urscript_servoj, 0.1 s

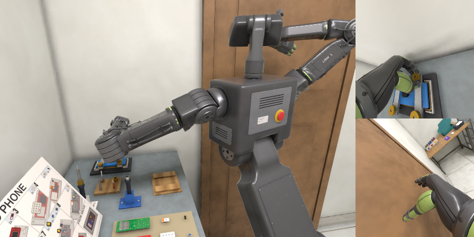R joints 34 144 30 141 -81 115 15, 216 -383 585, 82 -55 -14, -57 -80 -20, 96, tips 15 -12 123, 21 106 124, 4 106 125, -13 107 122, -28 104 102. L joints 32 66 -41 98 49 -55 33, 507 404 58, -1 2 -100, -100 -6 1, 18, tips 17 -32 123, 24 -65 125, 6 -65 125, -10 -40 63, -21 -39 57. Torso joints 434. Base. Camera -529 609 578, 84 -45 -32, -48 -88 -2
servoj([0.5873, 2.5104, 0.5306, 2.4598, -1.4161, 2.0106, 0.2671]) # right
rq_move(0) # right
set_thumb([0.015, -0.012, 0.123]) # right
set_index([0.021, 0.106, 0.124]) # right
set_middle([0.004, 0.106, 0.125]) # right
set_ring([-0.013, 0.107, 0.122]) # right
set_little([-0.028, 0.104, 0.102]) # right
servoj([0.5571, 1.1523, -0.7157, 1.7037, 0.8594, -0.9539, 0.5752]) # left
rq_move(208) # left
set_thumb([0.017, -0.032, 0.123]) # left
set_index([0.024, -0.065, 0.125]) # left
set_middle([0.006, -0.065, 0.125]) # left
set_ring([-0.010, -0.040, 0.063]) # left
set_little([-0.021, -0.039, 0.057]) # left
set_torso([0.434])
set_base([0.000, 0.000, 0.0000])

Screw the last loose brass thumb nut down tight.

servoj([0.5875, 2.5108, 0.5309, 2.4565, -1.4172, 2.0113, 0.2637]) # right
servoj([0.6082, 1.1854, -0.7597, 1.5906, 1.2412, -0.8273, 0.0082]) # left
rq_move(248) # left
set_thumb([0.016, -0.047, 0.118]) # left
set_index([0.023, -0.056, 0.123]) # left
set_middle([0.006, -0.058, 0.122]) # left
set_ring([-0.010, -0.040, 0.061]) # left
set_little([-0.020, -0.040, 0.055]) # left
set_base([0.000, 0.000, 0.0005])
